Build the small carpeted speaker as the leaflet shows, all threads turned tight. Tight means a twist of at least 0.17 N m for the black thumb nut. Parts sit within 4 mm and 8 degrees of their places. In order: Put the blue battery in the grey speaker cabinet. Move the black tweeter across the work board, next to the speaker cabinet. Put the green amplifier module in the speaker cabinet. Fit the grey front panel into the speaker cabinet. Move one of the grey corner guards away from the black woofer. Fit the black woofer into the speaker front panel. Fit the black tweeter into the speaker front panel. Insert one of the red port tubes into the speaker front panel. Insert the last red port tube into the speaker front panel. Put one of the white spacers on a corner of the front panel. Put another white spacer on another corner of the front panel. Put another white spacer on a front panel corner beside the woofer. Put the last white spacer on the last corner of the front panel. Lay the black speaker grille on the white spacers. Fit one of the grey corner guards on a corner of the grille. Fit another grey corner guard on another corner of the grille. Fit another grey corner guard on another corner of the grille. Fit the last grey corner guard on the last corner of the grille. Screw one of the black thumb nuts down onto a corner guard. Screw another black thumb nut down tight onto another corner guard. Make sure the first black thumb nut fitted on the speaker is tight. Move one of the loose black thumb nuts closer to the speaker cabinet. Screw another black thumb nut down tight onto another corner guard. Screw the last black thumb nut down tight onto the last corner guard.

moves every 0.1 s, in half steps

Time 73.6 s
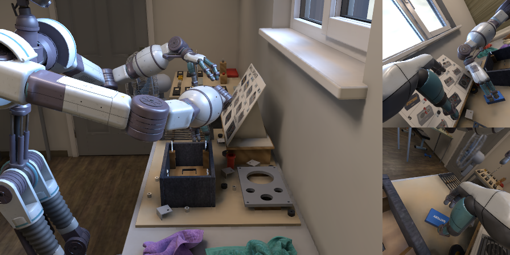C522 R505665616500600500452500588067t522514653i534602654m509602655e462596502 L509610662531588464442547566119t521514652i530370654m506370654e379621718

R500540500e498516510
R500552500500498500500i500501500e495520511
R502548500
R500542500
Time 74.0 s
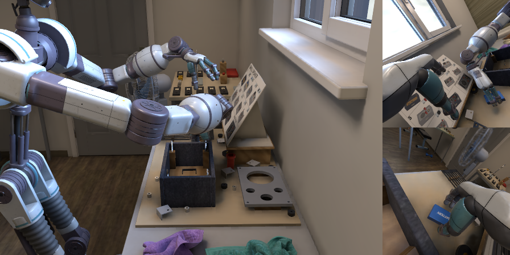C522 R505675617500600500451500587068t522514653i534602654m509602655e461600504 L509609662531588464442547566119t521514652i530370654m506370654e380621718

R498536500500500500500
R498520500
hold
hold
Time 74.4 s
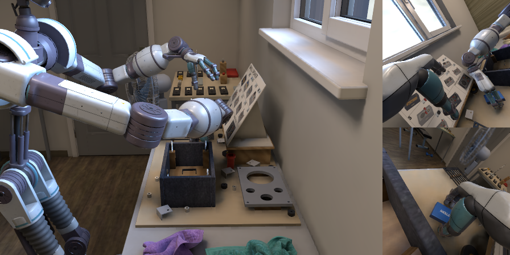C522 R505679617500600500451500587068t522514653i534602654m509602655e460603505 L509609662531588464442547566119t521514652i530370654m506370654e380621718

hold
Rt500502500i500498500m500498499
Rt500505500i500495500m500494499
Rm500495500
Rt500504500i500495500m500495500
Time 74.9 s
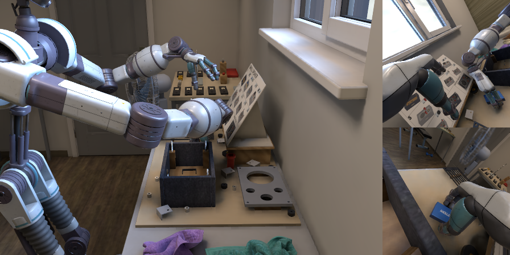C522 R504679617500600500451500587059t522518653i534598654m509597654e460603505 L509610662531588464442547566119t521514652i530370654m506370654e379621718

Rt500504500i500495500m500495500
Rt500504500i500495500m500495500
Rt500504500i500495500m500495500
Rt500504500i500496500m500495500
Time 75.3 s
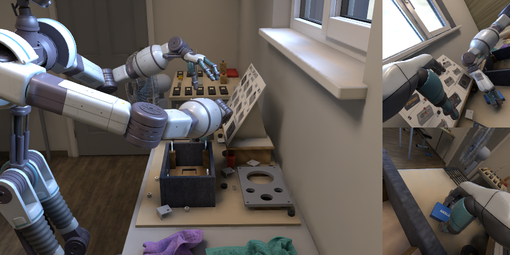C522 R504679616500600500451500587049t522522653i534592654m509591654e460603505 L509610662531588464442547566119t521514652i530370654m506370654e379621718

Rt500504500i500496500m500495500
Rt500499500i500499500m500501500
Rt500509499i499497500m500496499
Rt501519496i499493498m500491497
R502496499t502527494i499488498m499487496
R502470500500502500500t502525494
R500436500500510500500t502525494i499487498m499486496e510464476
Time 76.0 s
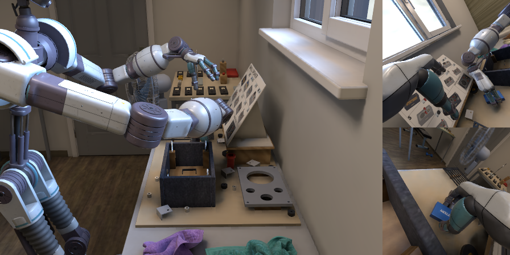C522 R505677616500600500451500587044t522525653i534590654m509590654e461602504 L509610662531588464442547566119t521514652i530370654m506370654e380621718

R498406493500530500500e512444443
R494394484500550500500e509434416
R492396473502564500500e502430402
R490406465502568500500e496424400
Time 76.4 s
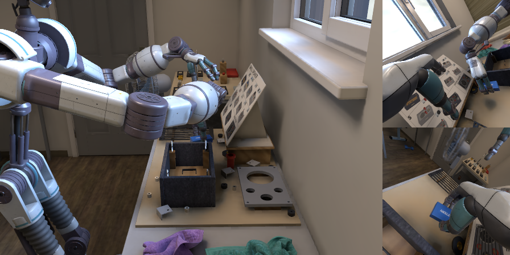C522 R504656614500600499482501598044t522525653i534590655m509590654e463588489 L509610662531588464442548566119t521514652i530370654m506370654e379621718

R488424458502568500500
R485440453502566500500e484448416
R484450447502566500500e475494420
R482456440502568500500e467528426
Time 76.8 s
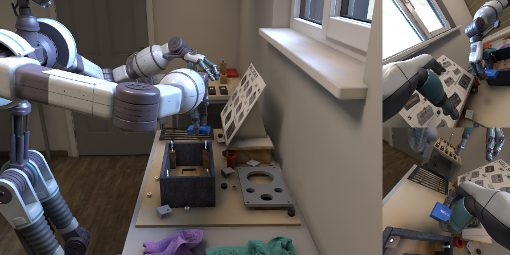C522 R501642604501600500530500595044t522525653i534590655m509590654e459578471 L509609662531588464442548566119t521514652i530370654m506370654e379621718

R482470432500570502500e467526432
R483474428500572500500e469508441
R480490425500572500500e471508450
R478506424498570500500e474516456
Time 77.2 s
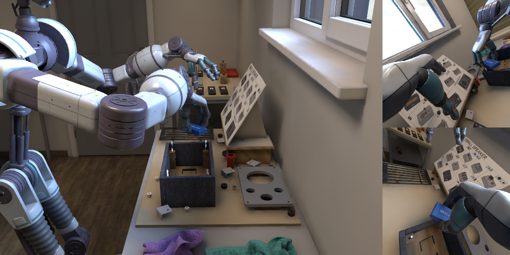C522 R497637588500600501574499568044t522525653i534590655m509590654e452582457 L509609662531588464442548566119t521514652i530370654m506370654e380621718

R478522422498570501500e475526467
R478536422498570501500e477532476
R481560429498570501500e480546489
R482586440498566501500e485560502
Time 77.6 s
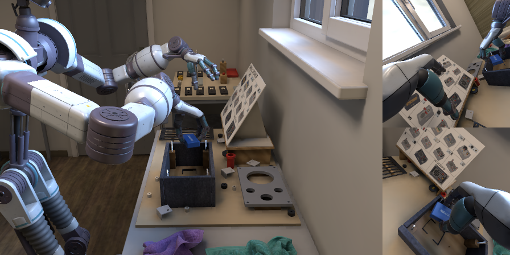C522 R493644573500600501597500523044t522525653i534590655m509589654e447589451 L509609662531588464442547566119t521514652i530370654m506370654e380621718

R489604462496548501500e486564513
R494612482496528501500e487560517
R497594495e490546516
R498572500e493536511
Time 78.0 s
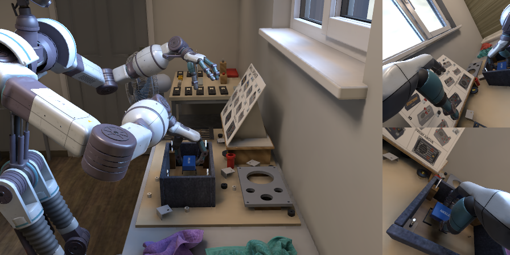C522 R491665567500600500600500499044t522525653i534590655m509589654e444601453 L509610662531588464442547566119t521514652i530370654m506370654e380621718

R500540502e496520507
R498520500e497508503
Rt501525494i499487497e500500502
hold
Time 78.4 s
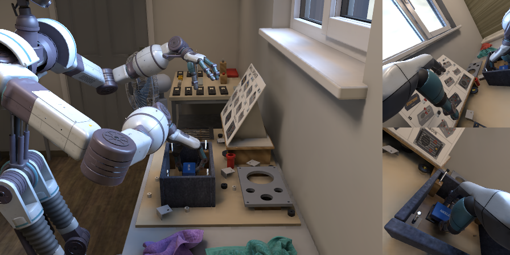C522 R491671567500600500600500499044t522525653i534590655m509589654e443604454 L509609662531588464442547566119t521514652i530370654m506370654e380621718

hold
hold
R500502502505500505500
R500506502510500511500
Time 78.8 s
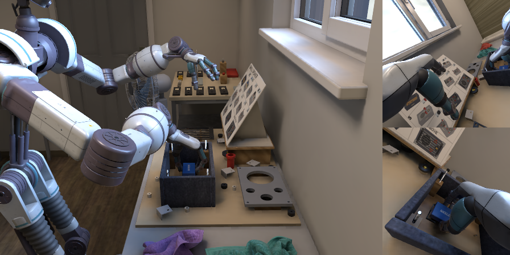C522 R491671568498600501600502499044t522525653i534589654m509589654e443604454 L509610662531588464442547566119t521514652i530370654m506370654e380621718

R502506500509500513500
R504506499507500512500
R502506499506500510500
R500508498
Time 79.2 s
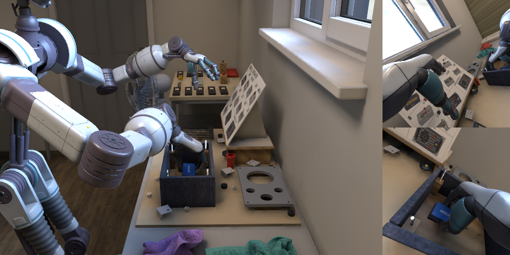C522 R491673568490599507599510500044t522525653i534590654m509590654e442605452 L509610662531588464442547566119t521514652i530370654m506370654e380621718

R503504497
R505502495
R506502493499500498500
R503502495497500495500
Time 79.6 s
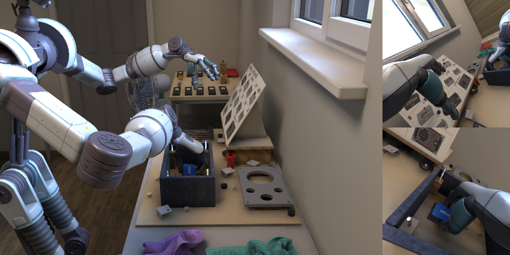C522 R492674567490599507599510500044t522525653i534589654m509589654e441605451 L509610662531588464442547566119t521514652i530370654m506370654e379621718

R500504498496500491500
R498504501493500488500
R496504501491500487500
R495502503493500488500e507500512
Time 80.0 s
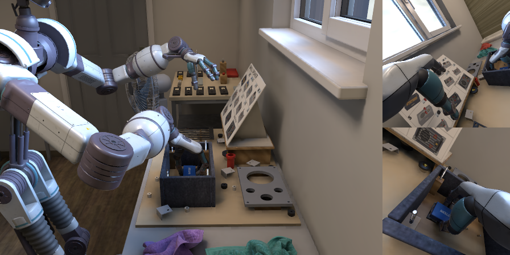C522 R492675567497600502600503500044t522525653i534589654m509589654e441606453 L509610662531588464442547566119t521514652i530370654m506370654e379621718

R495502503496500491500
R495500503497500495500
hold
hold
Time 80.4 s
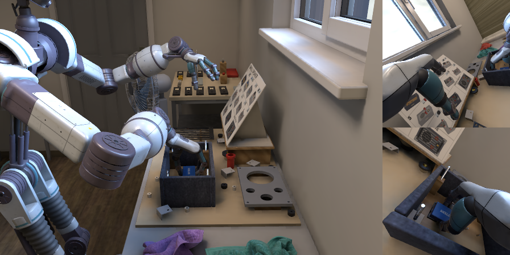C522 R491675567502600500600498499044t521525653i534589654m509589655e442606454 L509610662531588464442547566119t521514652i530370654m506370654e380621718

hold
R500502502
R500506502
hold
hold
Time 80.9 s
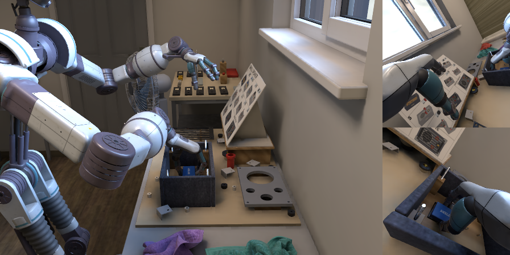C522 R491675567502600500600498499044t521525653i534589654m509589654e442606454 L509609662531588464442547566119t521514652i530370654m506370654e380621718

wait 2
Rt501520496i499491498m500490497
Rt500507499i500497499m500497499
Rt500499500i500501500m500501500
hold
Rt500499500i500501500
Rm500501500
Rt500498500i500503500m500503500
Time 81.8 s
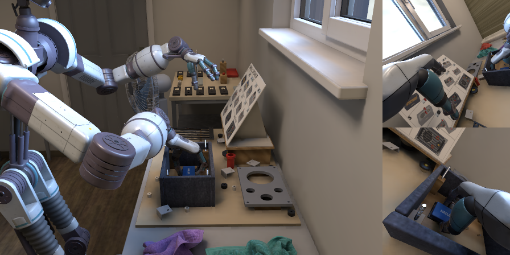C522 R491676568502600500600498499049t521522653i534591654m509591655e442607454 L509610662531588464442547566119t521514652i530370654m506370654e380621718

Rt500494500i500507500m500508500
Rt500493500i500510500m500509500
Rt500496500i500506500m500505500
Ri500502500
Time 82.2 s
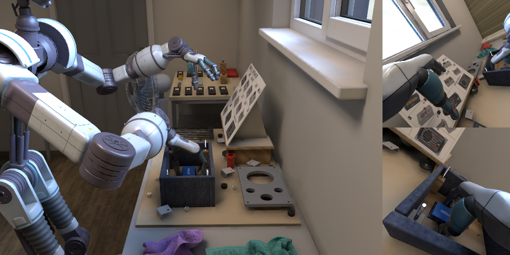C522 R491676567502600500600498499063t521516653i534600654m509600655e442607454 L509609662531588464442547566119t521514652i530370654m506370654e380621718

Ri500499500
R500498500
R500484500t500501500
R500468500
R500456500
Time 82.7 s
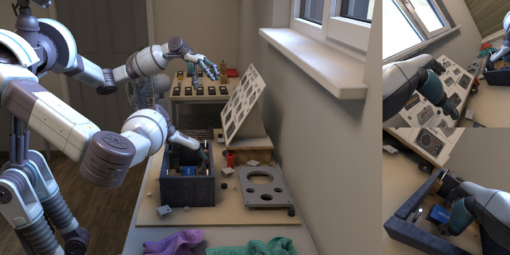C522 R491671567502600500600498499062t521517653i534599654m509600655e442606454 L509609662531588464442547566119t521514652i530370654m506370654e380621718

R498458500e509476496
R500470500
R500486500
R500498502
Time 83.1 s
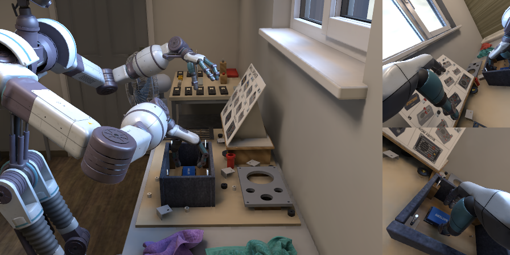C522 R491666567502600500600498499062t521517653i534599654m509600655e444602453 L509610662531588464442547566119t521514652i530370654m506370654e380621718

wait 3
Lm500501500
Li497500500m500518500
Li495500500m501556481
Li493500499m502566457
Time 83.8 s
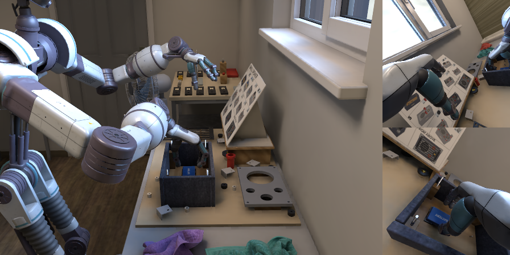C522 R491666567502600500600498499062t521517653i534599654m509600655e444602453 L509610662531588464442547566110t521514652i527371653m506395652e380621718

Lm502550443
Lm502521459
Li499500500
Li499500500m500502494
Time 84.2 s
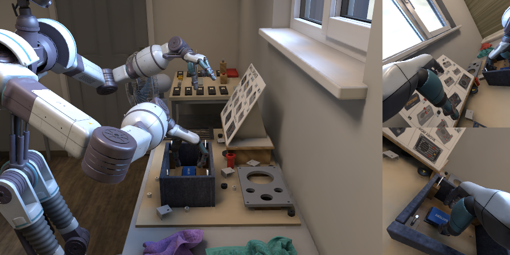C522 R491666568502600500600498499062t521517653i534599654m509600655e444602453 L509610662531588464442547566085t521514652i522370653m508445595e380621718

hold
Li499503501m500500499
R500484490500498498500 L488514489503504497500t500496501i500511502
R504458474499492496500 L472538472509512490500t500493502i500514502
